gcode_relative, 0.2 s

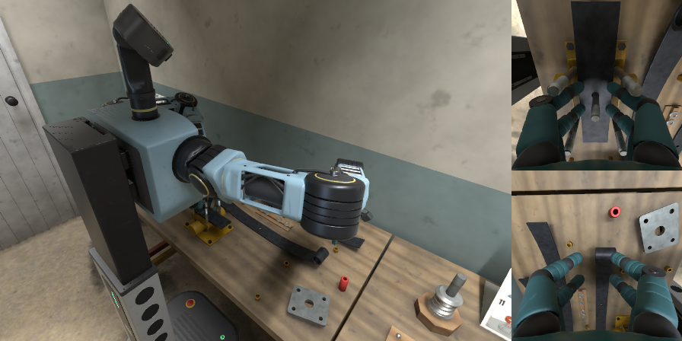R 361 -432 158, 0 0 -100, -100 0 0, 38, tips 19 -27 131, 19 27 131, -19 27 131, -19 -27 131. L 214 3 95, 0 0 -100, 100 0 0, 30, tips 19 21 131, 19 -25 131, -19 -25 131, -19 21 131. Base. Camera -244 -630 740, 65 56 -52, 66 -75 2

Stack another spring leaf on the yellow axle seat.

T1 G91 G1 X0.0 Y0.0 Z0.0 A0.0 B0.0 C0.0 S37.5
T2 G91 G1 X0.6 Y0.5 Z0.3 A0.0 B0.0 C0.0 S15.4
T2 M100 (thumb) 0.0 24.8 12.9
T2 M100 (index) 0.0 -30.0 20.0
T2 M100 (middle) 0.0 -29.0 19.1
T2 M100 (ring) 0.0 30.8 21.0
